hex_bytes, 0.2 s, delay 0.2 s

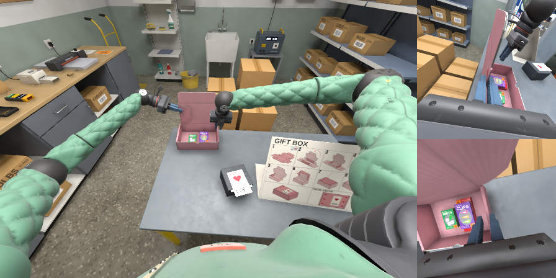R 58 556 599, -7 97 24, 100 7 -1, 15. L -160 496 681, 93 38 -3, -2 -2 -100, 5. Base. Head -13 47. Camera 678, 0 74 67, 100 0 0

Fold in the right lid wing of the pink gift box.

8AB84F66198F768837F5B7FC80080C800800800FFF800800800800800
